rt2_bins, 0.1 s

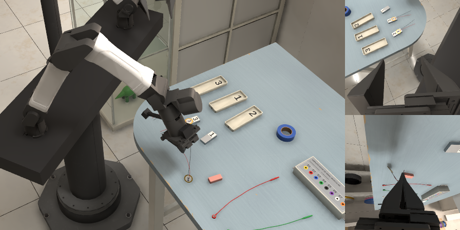R 496 -180 75, 48 -4 -88, 37 92 16, 0. L 243 215 230, 41 -56 -72, -82 -57 -2, 75. Camera 797 -1062 1225, -24 64 -73, 92 40 4

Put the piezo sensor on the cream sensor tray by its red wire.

0 128 127 130 128 128 130 255 128 128 128 128 128 128 0
